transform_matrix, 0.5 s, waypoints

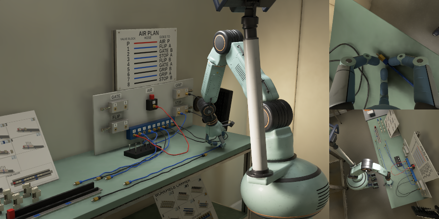R 372 -252 17, 0 -53 -85, -1 85 -53, 23, tips 0 -19 133, 17 10 133, -17 10 133. Base. Camera -790 1548 659, 63 -74 -21, -76 -65 1
matrix: -1.000 -0.011 0.002 0.372 -0.010 0.850 -0.527 -0.252 0.004 -0.527 -0.850 0.017; gripper: 0.023; thumb: 0.000 -0.019 0.133; index: 0.017 0.010 0.133; middle: -0.017 0.010 0.133
base: 0.000 0.000 0.000

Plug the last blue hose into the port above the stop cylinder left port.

matrix: -1.000 -0.011 0.006 0.371 -0.012 0.849 -0.529 -0.257 0.001 -0.529 -0.849 0.002; gripper: 0.012; thumb: 0.000 -0.018 0.133; index: 0.010 0.006 0.132; middle: -0.011 0.006 0.132
